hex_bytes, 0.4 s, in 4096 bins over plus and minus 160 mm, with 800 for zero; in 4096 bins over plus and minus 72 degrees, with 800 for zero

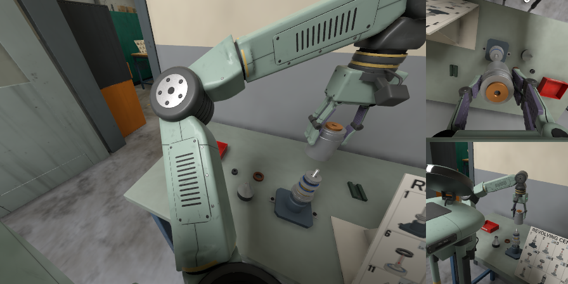R 276 201 276, 1 100 1, -98 0 20, 58. Base. Camera 480, 0 62 78, 100 0 0

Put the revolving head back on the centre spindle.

9497E78C57F48027F09EF800800800
